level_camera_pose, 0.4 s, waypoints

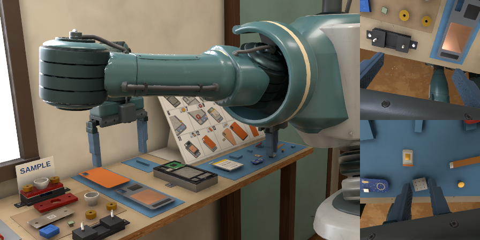R 277 390 1177, 0 100 0, 57 0 82, 27. L -139 262 802, 0 100 0, 72 0 69, 110. Base. Camera 415, -1 23 97, 100 4 0
R569598544500600500557500582027 L465565451500600500572500569110 B500500500

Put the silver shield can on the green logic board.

R569599544
